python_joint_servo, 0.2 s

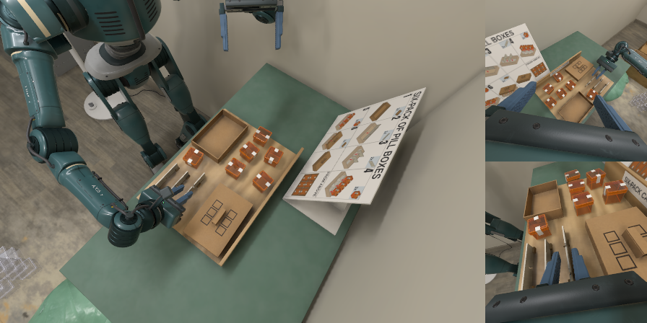R joints 57 29 -37 50 -84 96 -89, 564 -198 56, -13 76 -64, 99 17 0, 22. L joints 74 30 -31 113 -112 100 16, 496 107 359, 59 -46 -67, -68 -72 -10, 110. Torso joints 383. Camera 807 -271 739, -26 35 -90, 70 71 8
right.servo_j([0.990, 0.506, -0.648, 0.873, -1.460, 1.678, -1.559])
right.gripper.move(0.022)
left.servo_j([1.292, 0.531, -0.534, 1.968, -1.959, 1.748, 0.272])
left.gripper.move(0.110)
torso.move(0.383)

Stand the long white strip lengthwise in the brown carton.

right.servo_j([0.974, 0.491, -0.656, 0.855, -1.468, 1.655, -1.582])
right.gripper.move(0.000)
